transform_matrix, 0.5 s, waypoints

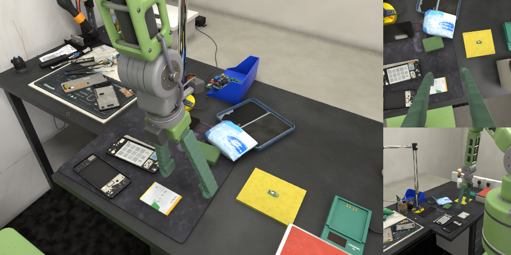R 543 -249 834, 21 -9 -97, -3 -100 8, 96. Camera 169 -486 1387, 63 39 -67, 54 -84 2
matrix: 0.978 -0.027 0.205 0.543 -0.010 -0.996 -0.087 -0.249 0.207 0.083 -0.975 0.834; gripper: 0.096

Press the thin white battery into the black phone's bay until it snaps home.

matrix: 0.990 0.001 0.144 0.510 0.001 -1.000 -0.002 -0.201 0.144 0.002 -0.990 0.814
